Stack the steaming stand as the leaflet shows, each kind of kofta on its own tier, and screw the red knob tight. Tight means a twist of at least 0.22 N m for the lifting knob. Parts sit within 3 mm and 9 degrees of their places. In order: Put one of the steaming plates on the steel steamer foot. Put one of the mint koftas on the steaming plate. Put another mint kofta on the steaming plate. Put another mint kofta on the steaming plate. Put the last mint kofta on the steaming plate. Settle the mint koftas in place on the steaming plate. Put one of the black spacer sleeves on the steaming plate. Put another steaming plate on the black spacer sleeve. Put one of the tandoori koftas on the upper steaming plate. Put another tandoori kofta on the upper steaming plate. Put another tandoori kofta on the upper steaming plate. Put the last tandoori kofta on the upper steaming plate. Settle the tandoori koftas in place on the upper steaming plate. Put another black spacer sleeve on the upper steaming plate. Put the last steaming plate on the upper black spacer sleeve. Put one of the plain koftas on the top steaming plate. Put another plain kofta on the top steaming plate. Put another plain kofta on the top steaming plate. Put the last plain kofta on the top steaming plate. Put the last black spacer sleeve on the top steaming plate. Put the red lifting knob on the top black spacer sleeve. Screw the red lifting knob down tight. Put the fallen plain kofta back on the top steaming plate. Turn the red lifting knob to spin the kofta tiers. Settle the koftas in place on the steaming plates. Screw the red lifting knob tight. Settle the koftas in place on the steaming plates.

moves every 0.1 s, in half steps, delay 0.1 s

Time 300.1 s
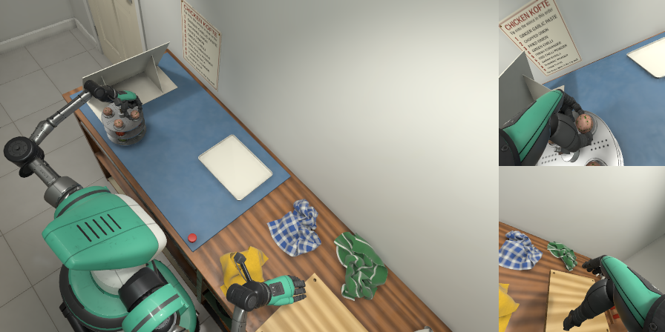C559 R555761300523597507593476528096t515488623i521606624m504606625r487607622l472604602e512769220 L410799485516598487438500421024t514481625i515428626m507456569r490459562l479460556e337765406

Lt501501500m500500503l500500502
Lm500500504l500500502
Li500500499r500500502l500500502
hold
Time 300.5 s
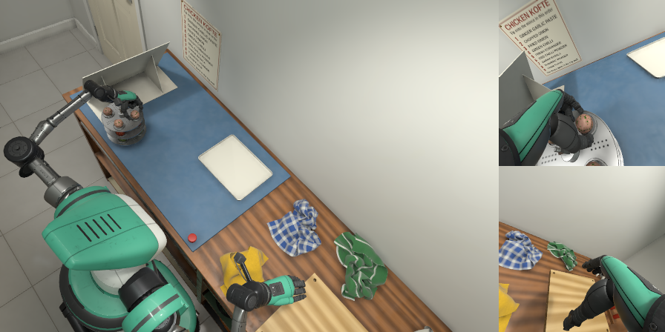C559 R555761300523597507593476528096t515488623i521606624m504606625r487607622l472604602e512769220 L410799485516598487438500421029t515483625i515423626m507456572r490459564l479460558e337765406

Lr500501501l500501501
Lr500501501
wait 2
L500478500
L501452501
L507418507500498500500
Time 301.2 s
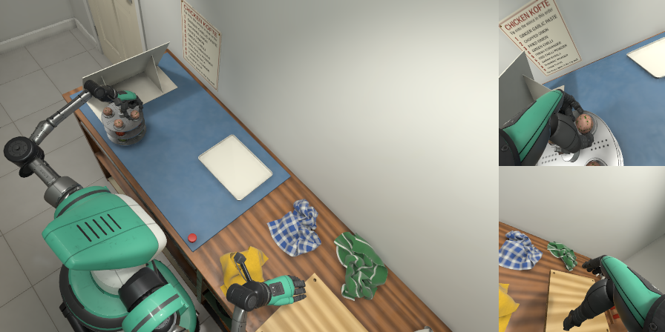C559 R555761300523597507593476528096t515488623i521606624m504606625r487607622l472604602e512769220 L410798485516598487438500421028t515483625i515423625m507456574r490460566l479461560e337765406

L512394513500496500500
L521374522499494499500
L525370529499492499500
L525376529496492496500
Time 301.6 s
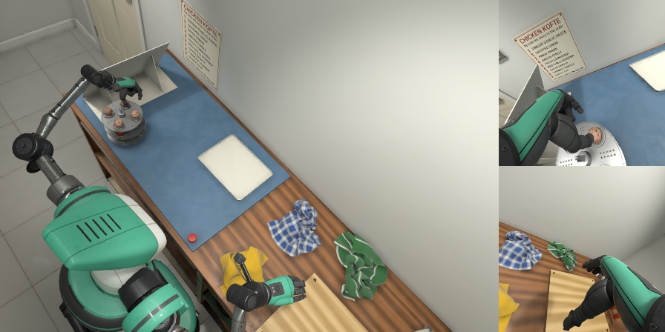C559 R555761300523597507593476528096t515488623i521606624m504606625r487607622l472604602e512769220 L412778488517598487441500420028t515483625i515423625m507456574r490460566l479461560e344767414

L521388524494492494500
L517414517496494496500e589484550
L513440510
L504470504500498500500
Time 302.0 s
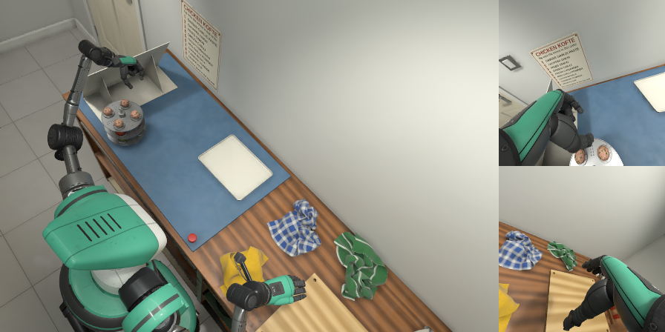C559 R556762301523597507593476528096t515488623i521606624m504606625r487607622l472604602e512769220 L417756493522596485445499417028t515483625i515423625m507456574r490460566l479461560e365768428

L501488501
hold
hold
hold
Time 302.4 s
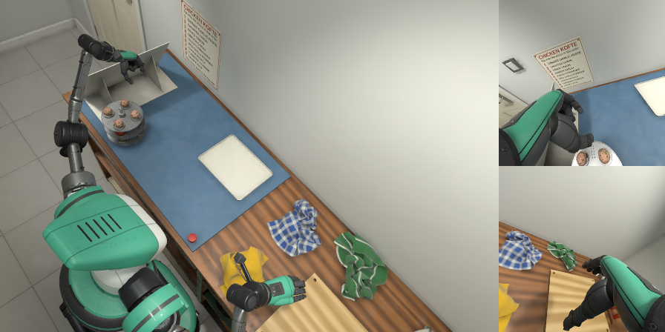C559 R555761300523597507593476528096t515488623i521606624m504606625r487607622l472604602e512769220 L418752494522596485446499416028t515483625i515423625m507456574r490460566l479461560e369766429

B500502500
B499507500
B498514500
B497522500
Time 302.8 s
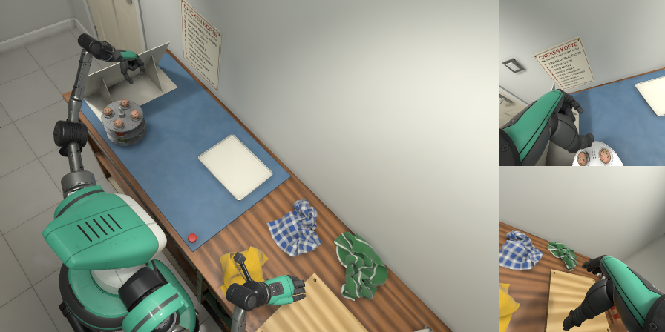C559 R555762301523597507593476528096t515488623i521606624m504606625r487607622l472604602e512769221 L417752495522597485445499416028t515483625i515423625m507456574r490460566l479461560e368766430

B497530500
B496538500
B495544500
B494549500
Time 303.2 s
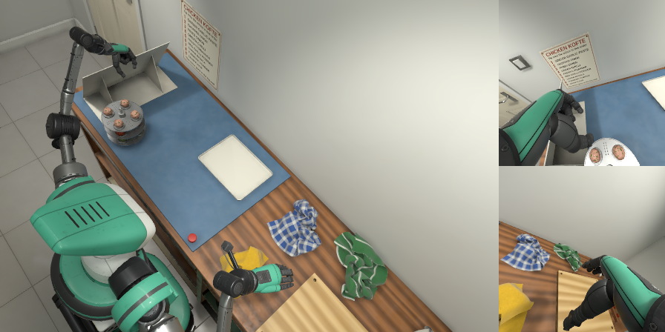C559 R545762310523597507593476528096t515488623i521606624m504606625r487607622l472604602e503769228 L407752504522596485446499416028t515483625i515423625m507456574r490460566l479461560e359766438

B494553499
B494557499
B494559500
B493560500
